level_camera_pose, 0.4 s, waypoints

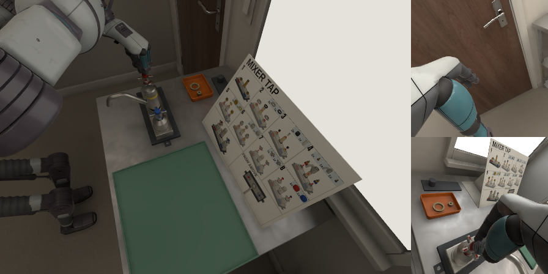R -213 466 563, 0 100 1, 87 0 -49, 0, tips 20 48 152, 25 65 154, 9 55 84. L -434 415 996, 0 100 0, -91 0 -41, 119, tips 22 14 152, 30 -130 154, 6 -130 154. Base. Camera 618, 2 85 52, 100 -2 0
R447616391500600501587500451000t500500500i500500500m500500500 L391604499500600500409500459119t500500500i500500500m500500500 B500500500

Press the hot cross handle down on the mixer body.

R446615391500600501590500456022t501481502i497522501m500500508
